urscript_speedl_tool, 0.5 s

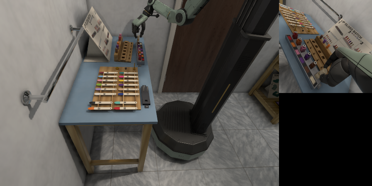R 24 553 1259, -1 100 1, -88 0 -47, 12, tips 19 34 149, 21 78 150, 8 52 90, -14 48 80. Base. Camera 1415, 4 69 72, 100 -6 0

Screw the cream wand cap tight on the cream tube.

speedl(in_tool([0.002, 0.000, -0.001, 0.01, 0.01, -1.43]), a=5)
rq_move(229)
set_thumb([0.000, 0.000, 0.000])
set_index([0.000, 0.000, 0.000])
set_middle([0.000, 0.000, 0.000])
set_ring([0.000, 0.000, 0.000])
set_base([0.000, 0.000, 0.000])
